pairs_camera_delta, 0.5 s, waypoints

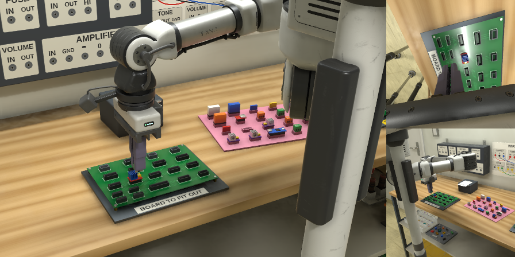R -103 63 1039, -1 88 47, -47 -42 78, 4. Base. Camera 628, 2 -88 -47

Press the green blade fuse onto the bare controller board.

position x=-30 y=+32 z=-22 rotation rx=-0.1 ry=-0.7 rz=-0.2 grip=-4 | base forward=+0 left=+0 turn_left=+0.0
